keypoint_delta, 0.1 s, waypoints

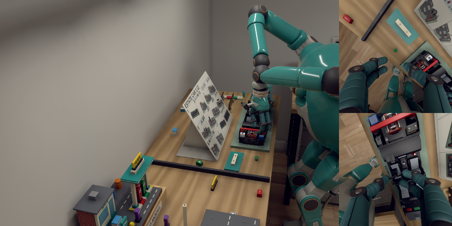R 406 755 1477, 6 100 -3, -83 7 56, 23, tips 0 -22 145, 12 22 147, -12 16 145. L 330 717 1233, 0 100 0, -36 0 93, 34, tips 0 26 145, 12 -25 146, -12 -25 147. Base. Camera 1688, -3 46 89, 100 6 0

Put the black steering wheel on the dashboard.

R503511491489500506511499490t500505498i500494498m500500500 L500499501497500504501500496t500500500i500500500m500500500 B500500500
